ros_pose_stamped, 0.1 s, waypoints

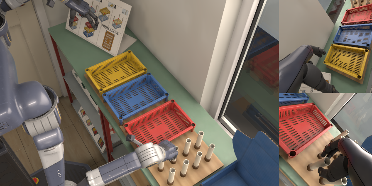R 421 -384 119, 0 0 -100, 97 24 0, 26, tips 15 26 124, 24 68 125, 6 66 125, -10 40 66, -21 39 60. L 458 280 328, 0 0 -100, -73 68 0, 96, tips 15 12 123, 24 -105 124, 6 -106 125, -10 -40 66, -21 -39 60. Base. Camera 37 -785 1215, 36 52 -78, 82 -57 0
right_pose: {position: {x: 0.4214, y: -0.3840, z: 0.1187}, orientation: {x: -0.617, y: -0.787, z: 0.001, w: 0.001}}
right_gripper: {position: 0.0264}
right_thumb: {thumb_x: 0.0154, thumb_y: 0.0255, thumb_z: 0.1241}
right_index: {index_x: 0.0238, index_y: 0.0681, index_z: 0.1252}
right_middle: {middle_x: 0.0059, middle_y: 0.0658, middle_z: 0.1250}
right_ring: {ring_x: -0.0098, ring_y: 0.0402, ring_z: 0.0660}
right_little: {little_x: -0.0211, little_y: 0.0387, little_z: 0.0596}
left_pose: {position: {x: 0.4584, y: 0.2796, z: 0.3280}, orientation: {x: -0.397, y: 0.918, z: -0.001, w: 0.001}}
left_gripper: {position: 0.0960}
left_thumb: {thumb_x: 0.0151, thumb_y: 0.0123, thumb_z: 0.1230}
left_index: {index_x: 0.0239, index_y: -0.1054, index_z: 0.1243}
left_middle: {middle_x: 0.0059, middle_y: -0.1062, middle_z: 0.1253}
left_ring: {ring_x: -0.0099, ring_y: -0.0399, ring_z: 0.0665}
left_little: {little_x: -0.0209, little_y: -0.0394, little_z: 0.0597}
base: {forward: 0.0000, left: 0.0000, turn_left: 0.000}

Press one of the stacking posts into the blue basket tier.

right_pose: {position: {x: 0.4216, y: -0.3834, z: 0.1102}, orientation: {x: -0.619, y: -0.785, z: 0.001, w: 0.000}}
right_gripper: {position: 0.0158}
right_thumb: {thumb_x: 0.0154, thumb_y: 0.0303, thumb_z: 0.1241}
right_index: {index_x: 0.0238, index_y: 0.0616, index_z: 0.1252}
right_middle: {middle_x: 0.0059, middle_y: 0.0595, middle_z: 0.1250}
right_ring: {ring_x: -0.0100, ring_y: 0.0398, ring_z: 0.0670}
right_little: {little_x: -0.0205, little_y: 0.0386, little_z: 0.0599}
left_pose: {position: {x: 0.4588, y: 0.2797, z: 0.3278}, orientation: {x: -0.397, y: 0.918, z: 0.000, w: 0.004}}
left_thumb: {thumb_x: 0.0151, thumb_y: 0.0120, thumb_z: 0.1231}
left_index: {index_x: 0.0226, index_y: -0.1057, index_z: 0.1242}
left_middle: {middle_x: 0.0055, middle_y: -0.1062, middle_z: 0.1253}
left_ring: {ring_x: -0.0100, ring_y: -0.0402, ring_z: 0.0672}
left_little: {little_x: -0.0205, little_y: -0.0389, little_z: 0.0600}
base: {forward: -0.0002, left: 0.0002, turn_left: 0.000}
